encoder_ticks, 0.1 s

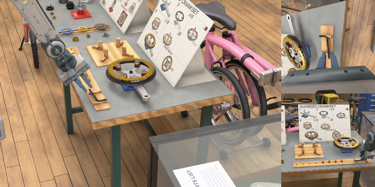R joints 27 19 15 138 -12 -6 -89, 495 -84 59, 50 -2 -87, -87 4 -50, 13. Torso joints 520. Base. Camera -39 -1473 985, 40 74 -54, 88 -47 1
2360,2266,2219,3615,1910,1982,1030,13,520,0,0,2048

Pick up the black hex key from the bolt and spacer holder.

2347,2277,2204,3611,1913,1973,1026,13,520,0,0,2048
